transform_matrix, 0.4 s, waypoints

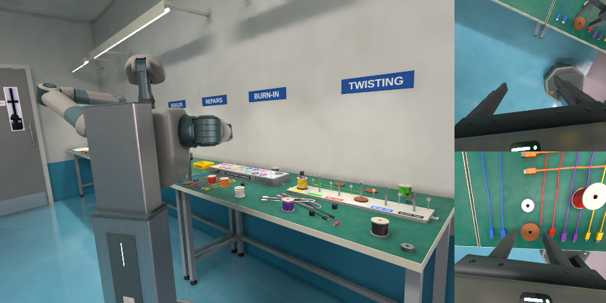R 621 157 41, 0 0 -100, -58 -81 0, 70. L 430 448 283, 0 0 -100, 0 -100 0, 128. Base. Camera -845 -619 456, 94 31 -16, 31 -95 -6
right matrix: 0.811 -0.585 -0.001 0.621 -0.585 -0.811 0.000 0.157 -0.001 0.000 -1.000 0.041; gripper: 0.070
left matrix: 1.000 0.001 -0.001 0.430 0.001 -1.000 -0.002 0.448 -0.001 0.002 -1.000 0.283; gripper: 0.128
base: 0.000 0.000 0.000

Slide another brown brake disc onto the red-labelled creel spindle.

right matrix: 0.812 -0.584 0.000 0.621 -0.584 -0.812 0.001 0.157 -0.001 -0.001 -1.000 0.015
left matrix: 1.000 0.001 -0.002 0.430 0.001 -1.000 -0.001 0.448 -0.002 0.001 -1.000 0.283
base: 0.000 0.000 0.001
